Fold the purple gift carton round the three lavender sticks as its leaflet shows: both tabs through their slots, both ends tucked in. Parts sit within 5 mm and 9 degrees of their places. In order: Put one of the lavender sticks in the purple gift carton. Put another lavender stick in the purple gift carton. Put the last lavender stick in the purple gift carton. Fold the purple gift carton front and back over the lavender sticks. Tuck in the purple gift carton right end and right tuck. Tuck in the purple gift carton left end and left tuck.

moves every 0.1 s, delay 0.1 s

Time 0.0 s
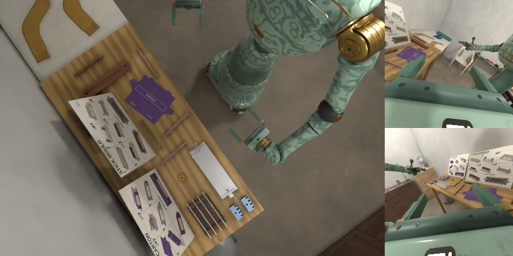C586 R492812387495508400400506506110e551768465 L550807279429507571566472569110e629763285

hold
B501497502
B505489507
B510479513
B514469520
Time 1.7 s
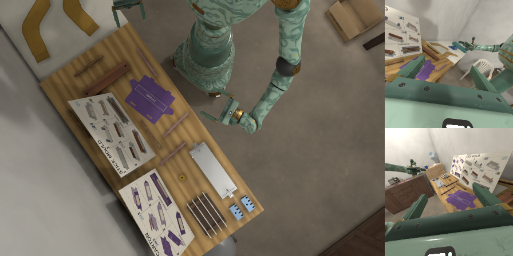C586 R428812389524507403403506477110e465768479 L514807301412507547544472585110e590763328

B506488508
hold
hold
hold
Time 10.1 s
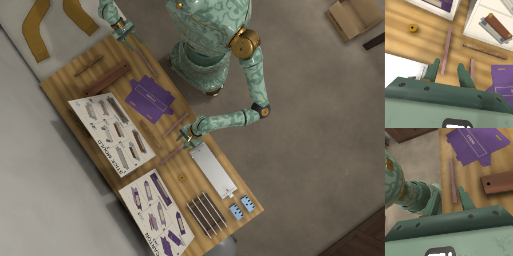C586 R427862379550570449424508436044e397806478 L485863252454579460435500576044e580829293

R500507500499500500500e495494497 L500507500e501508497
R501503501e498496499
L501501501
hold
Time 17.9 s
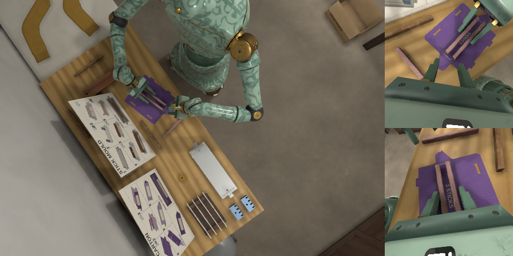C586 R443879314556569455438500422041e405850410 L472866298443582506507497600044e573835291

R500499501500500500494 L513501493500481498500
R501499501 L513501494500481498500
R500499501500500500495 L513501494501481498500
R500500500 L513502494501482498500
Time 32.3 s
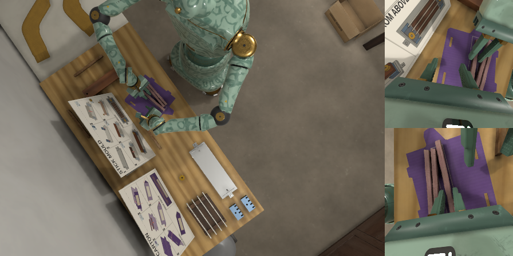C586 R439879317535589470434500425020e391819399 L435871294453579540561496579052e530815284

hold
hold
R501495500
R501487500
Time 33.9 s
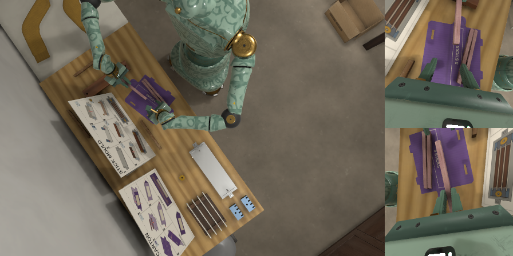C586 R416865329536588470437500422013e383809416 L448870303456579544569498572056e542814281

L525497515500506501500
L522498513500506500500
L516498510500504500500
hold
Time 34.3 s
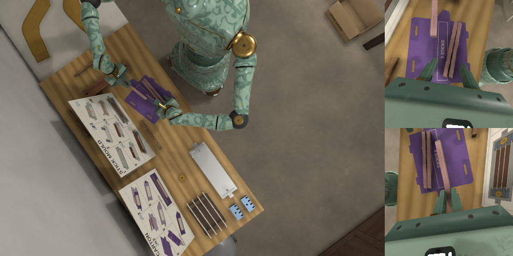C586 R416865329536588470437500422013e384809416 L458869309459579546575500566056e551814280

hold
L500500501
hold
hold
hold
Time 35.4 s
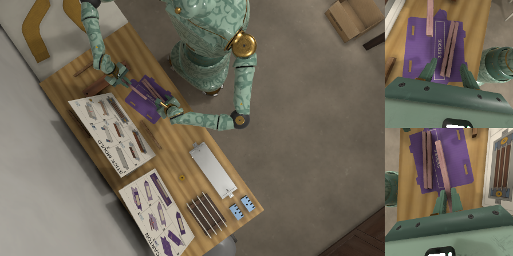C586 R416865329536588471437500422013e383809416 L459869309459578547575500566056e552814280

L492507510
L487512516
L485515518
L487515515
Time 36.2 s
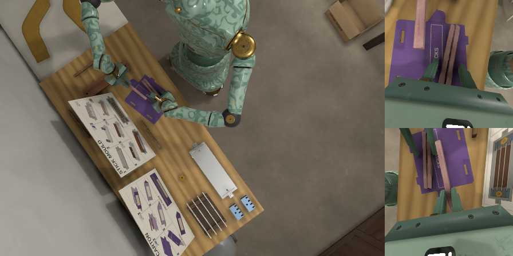C586 R416864329536588471437500422013e383809416 L451878318460579547575500566048e543819282

L500502501
hold
L501499500500500500488
hold
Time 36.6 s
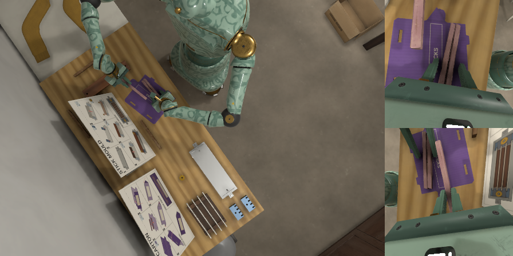C586 R416865329536588471437500422013e384809416 L451879319459579547575500566046e543820283

hold
hold
L500500500500500500485
hold
hold
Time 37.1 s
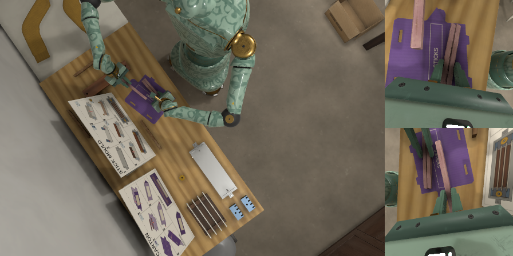C586 R416865329536588471437500422013e383809416 L451879318460579547575500566026e543820283

hold
hold
L500500501499500500505
hold
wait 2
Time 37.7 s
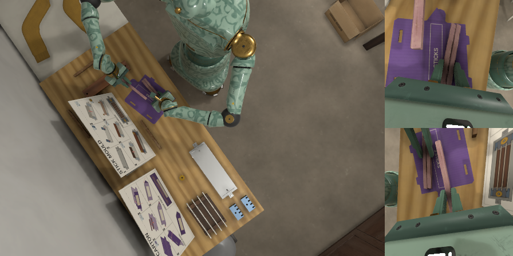C586 R416865329536588471437500422013e383809416 L451879319459579546575500566026e543820283

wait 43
L500499499
L498496497500497500500
L495494493500494500500
L492495489500490501500
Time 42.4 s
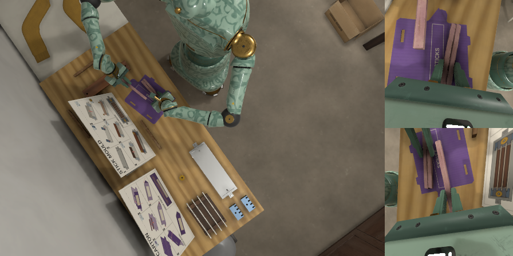C586 R416865329536588471437500422013e383809416 L450878318458579545573500568026e543820283

L490498485500487501500
L492502489500489500500
L496505494500493500500
L499505498
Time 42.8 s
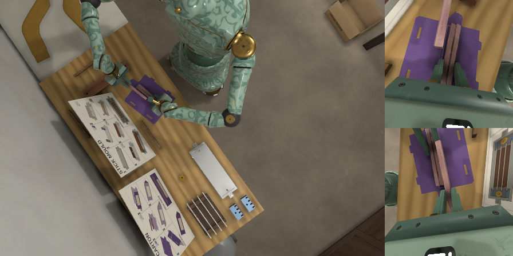C586 R416865329536588471437500422013e383809416 L447879313452579539562500578026e543820283

L500502499500499500511
hold
L500500500
hold
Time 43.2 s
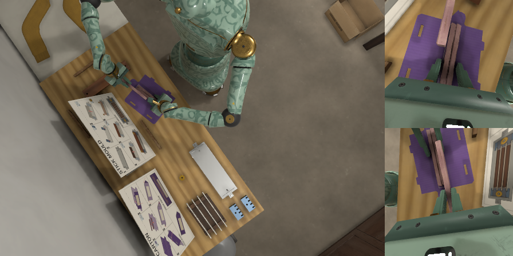C586 R416865329536588471437500422013e383809416 L446880312451579538561500579037e543821283

L501497500
L502490499
L503482499
L503476498502501499500
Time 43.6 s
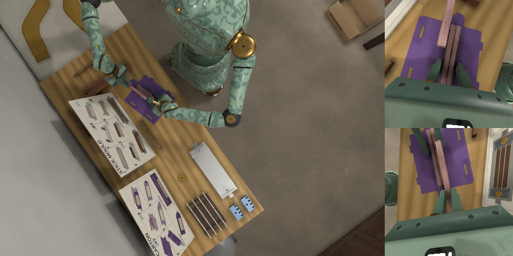C586 R416865329536588471437500422013e383809416 L447877312451579538561500579037e544820283

L504475498505500496507
L505479496509500492500
L505485497512500489500
L504488497514500489500
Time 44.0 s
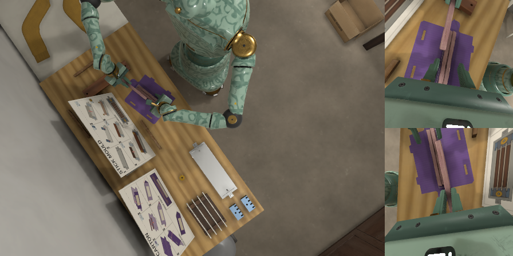C586 R416865329536588470437500422013e383809416 L449868311457578545561488579044e544815281

R501499501 L504488497515500488500
R504494506496500503500 L505487497515501488500
R508488512492500507500 L505487498515501488500
R512482518489500509500 L505487498514500488500
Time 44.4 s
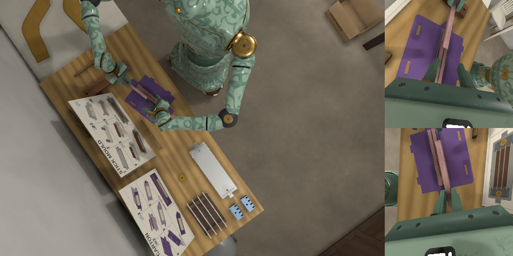C586 R417863330534588467437495422013e383809418 L450863309470573562557461573044e539813282

R515479520487499510500 L505488498514500488500
R517478520486499511500 L504488497514500489500
R520480516486500511500 L504487497515500489500
R527485501489500508500 L504486497515500488500
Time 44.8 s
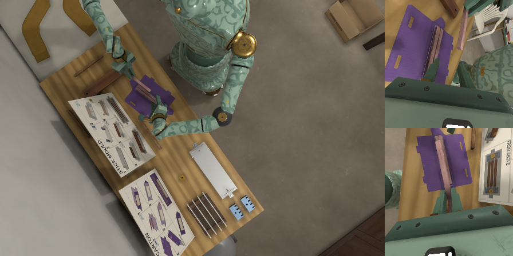C586 R423855338520585451440471425013e381806430 L452857308481562576548438562044e532812283

R533492485493500506500 L504487496514500488500
R534498474496500504500 L504487496514500488500
R534499471497500503500 L504487496514501488500
R528499476497499502500e508501460 L504487497513501490500
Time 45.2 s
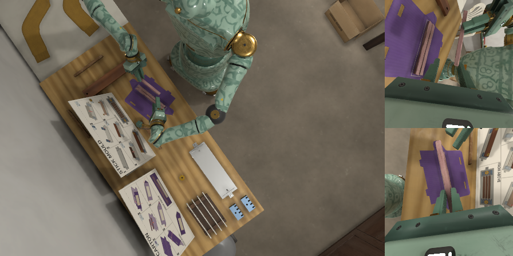C586 R436852332513581443443459429013e382807422 L454852306490546588536419546044e525812286

R521499483 L503488498511500491500
R512499491499500500500 L502492499507500494500
R504499497
hold
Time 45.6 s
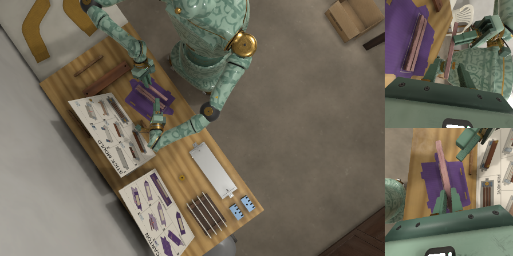C586 R444852325512580441444457430013e385807409 L454848305495534594527410534044e518812289

hold
L497502510500500500496
L494503521
L493504527
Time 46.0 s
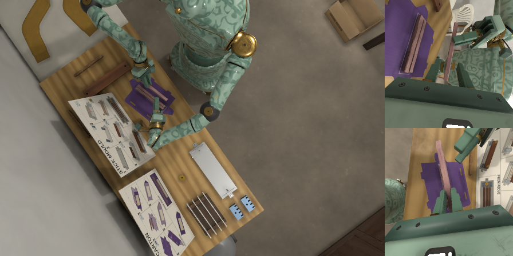C586 R444852325513580441444457430013e385808409 L453848308495534594527410534040e518812289

L495505527
L499505522
L502505516
L502503509
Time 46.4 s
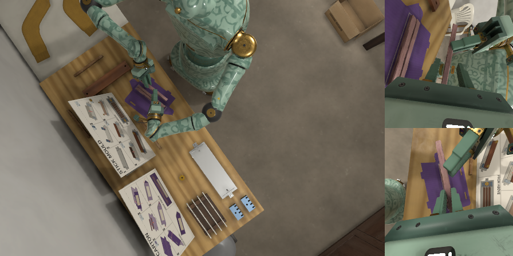C586 R443852325513580441444457430013e385808409 L452850318495535594527410535040e521815288

hold
hold
L501500500500500501490
hold
hold
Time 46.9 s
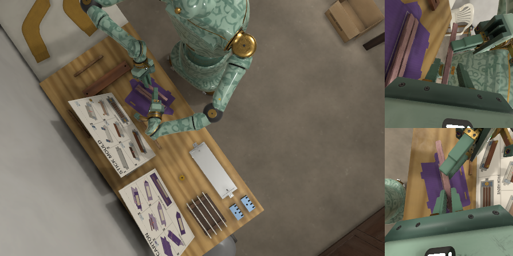C586 R443852325512580441444457430013e385808409 L452851319495534594527410535040e522816288

L500499500
L500499500500500500470
hold
hold
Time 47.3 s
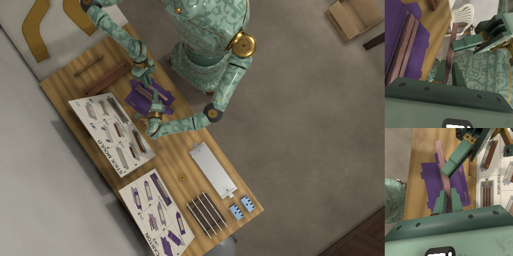C586 R444852325513580441444457430013e385808409 L452851319495535594527410535013e522816288

L500499501500500500500
hold
hold
R501500500500500500519
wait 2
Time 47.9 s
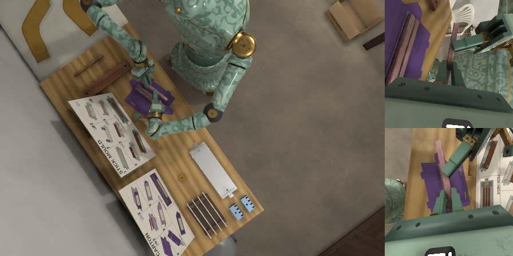C586 R443852325513579441444456430027e385808409 L452851319495535594527410535013e522816288

hold
R501495503
R502486508
R503478512500502500500
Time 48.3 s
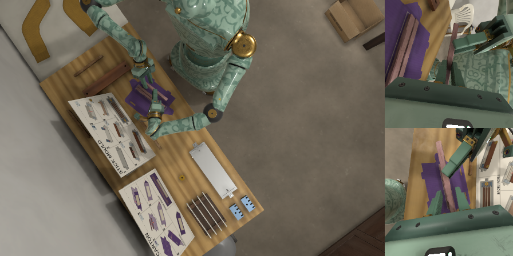C586 R444850326513580441444457430032e385807409 L452851319495535594527410535013e522816288

R505475516501505499500
R505482515502509498500
R504495511503514496500
R503505508504517495500 L501501500498500502500
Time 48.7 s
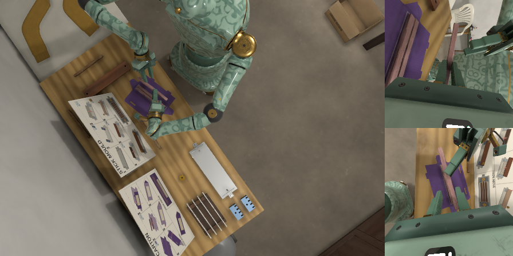C586 R445842332509580441436459435032e384802410 L452851319495535594527410535013e522816288

R502510507504518495500 L501504498494500505500e506494496
R502511506504518495500 L501507496490500508500
R503510506504518495500 L501508495487500510500
R503510507504518495500 L501509494486500511500
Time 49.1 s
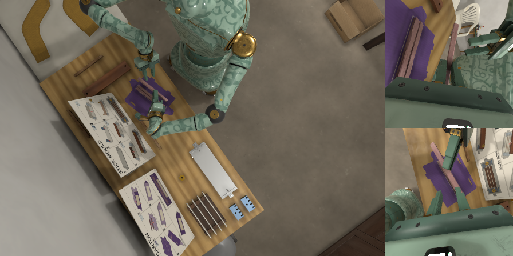C586 R446846335500583445418468452032e386803406 L452853318492543590534417543013e525815286

R503511507504518495500 L501509494486500512500
R502511507504517495500 L500509494486499511500
R502510507504517495500 L500509494486499511500
R503510507504518495500e506501488 L500508494486500511500
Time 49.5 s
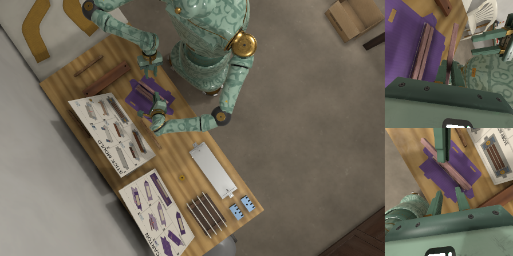C586 R447851337493587451406477473032e388806401 L452858315483559579546434559013e531813284

R504511507504518495500e506496487 L501508494486500511500
R503510506504518495540e505493488 L501508494486500511500
R503510507504518495540e505494489 L500508494486500512500
R503510507504518495540e505494489 L500507494486500512500
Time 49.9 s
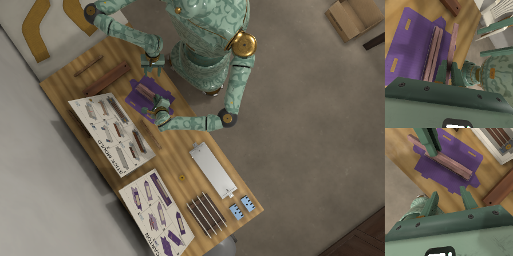C586 R448855340488590458401486498067e390805396 L453862313473571565555456571013e538812282

R503510507504517495532e505495490 L500507493486500511500
R503510507504517495500e505496491 L501508493486500511500
R503510508504518495500e505497492 L500507494486500511500
R503511508504518495500e504501493 L500506495487500511500
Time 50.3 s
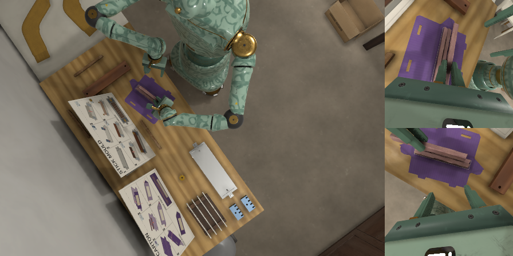C586 R449860343485593467403492523072e392803392 L453865310461577550560481578013e545812281

R504510507504517495500 L500505495489500510500
R504511507504517495500 L500504496492500507500
R504510507504518495500
R504509507504517495500e503505497
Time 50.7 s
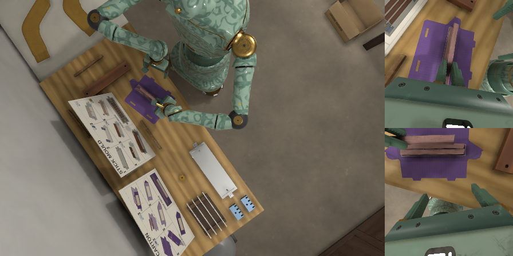C586 R451865346485596477412497547104e394806390 L452867308451578538561500579013e550813280

R504508506503515495500e502502498
R502506504502511497500
R501503503
hold
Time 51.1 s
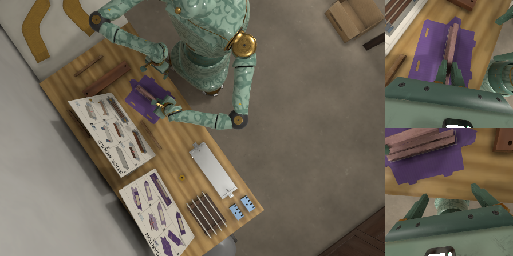C586 R452868348486598484422500563104e395808389 L452867308451579538561500579013e550813280

hold
L494505504
L488511508
L486515510
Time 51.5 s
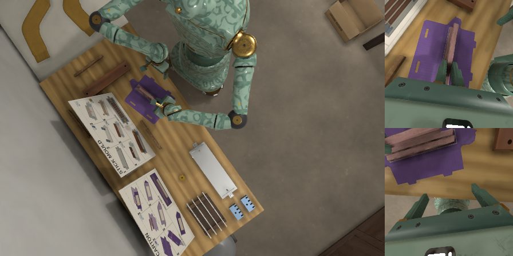C586 R452868348486598484422500563104e395808389 L451869309452579539562499579013e549813280

L488515508
L493513506
L496510503499499501512
L498506502
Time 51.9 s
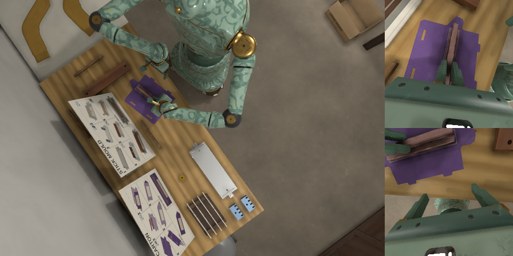C586 R452868348486598484422500563104e395808389 L446875311451579538561499579013e543817282

L500502502500500500500
hold
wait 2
R501500500 L500498500
R503502495502500498500 L502491499
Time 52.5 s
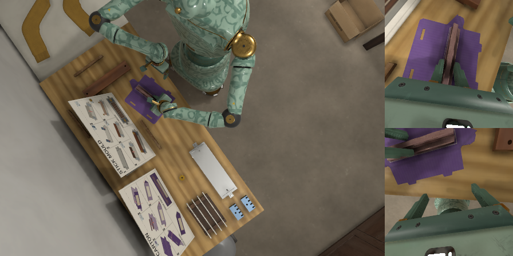C586 R452868348487598484422500563104e395808389 L446876312451579538561500579025e543818282

R506505490504500496500 L502484496500500500528
R508506486505500495500 L496482487
R509506485506500495500 L487485477501500499500
R509506485506500495500 L479495470502500498500
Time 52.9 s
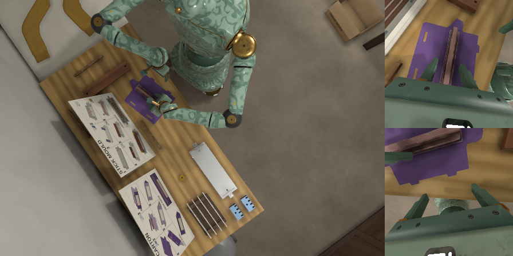C586 R454870344491599489422500563104e397810387 L446871309451579538561500579052e543815281

R509506485506500495500 L474502468502500498500
R509505486505500496500 L478505473
R508505487504500496500 L485503481500500499500
R505503493 L492502490500500500500
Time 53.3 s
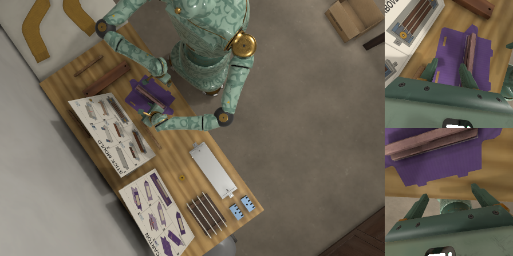C586 R458872338498600498422499563104e401813382 L437871297453579541561496579053e533815284

R502501498501500499500 L497500497
R501499500500500500500
hold
R500500500 L500500501
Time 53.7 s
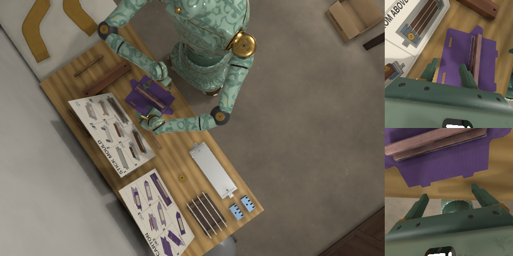C586 R459873336500600500422500563104e403814381 L435871294453578541562496579053e530815284

R500505500 L496505504
R501511500 L492510508
R501516500 L488514511
R501517499500501500500 L488516512
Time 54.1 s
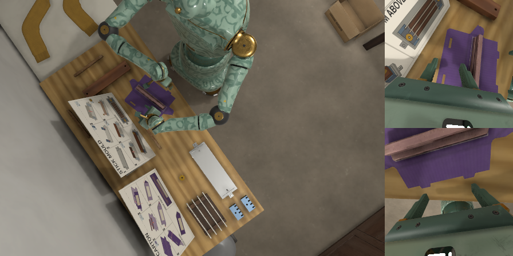C586 R459876336500600500422500563104e403815381 L433873296453578541562496579053e529817285

R501514499 L492514509
R500509499 L497511505
R499505499 L501506503
R497503498 L502502503
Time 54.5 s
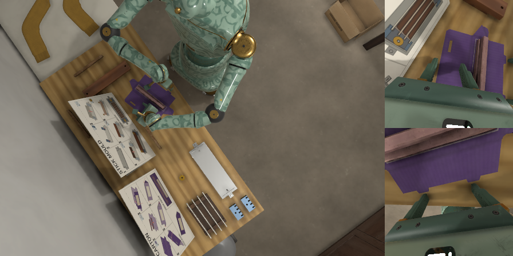C586 R460881335500600500422500563103e404819381 L429879299453579541562496579053e525820288

R496502496 L503500503
R496502495 L503500503
R497501497 L502499502
R497500498 L502498503
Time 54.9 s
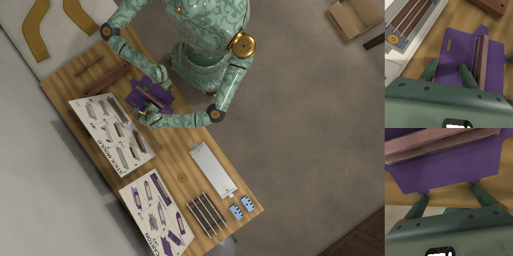C586 R459881334501600500422501563104e404819381 L430880300453579540561496579054e526820288

R497499498 L501497502
R499498500 L500496500
R502498503 L498497498
R505499505 L497499496
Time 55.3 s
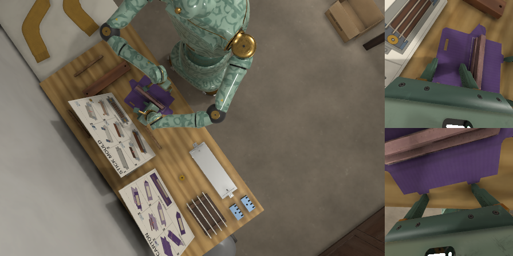C586 R458881334500600500422500563104e404818381 L430879301453579541561496579053e526820287

R504502504 L497501497
R501503502 L499504499
R499503499 L501503502
R497502498 L503501503
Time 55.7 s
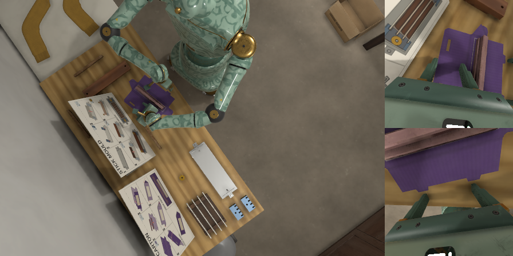C586 R459881335500600500422500563104e404819381 L429879300453579541562496579053e525820288

R496502496 L504501504
R496502495 L503500504
R497501497 L502499503
R497499497 L502497502
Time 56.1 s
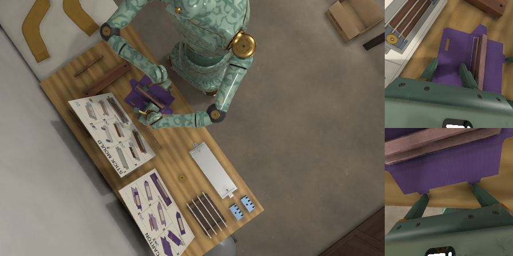C586 R459881334501600500422500563103e404819381 L431880301453578540561496579053e526820287

R498496498 L501495500
R499493499 L501493501
R500491500 L501491502
R499490499 L501489502
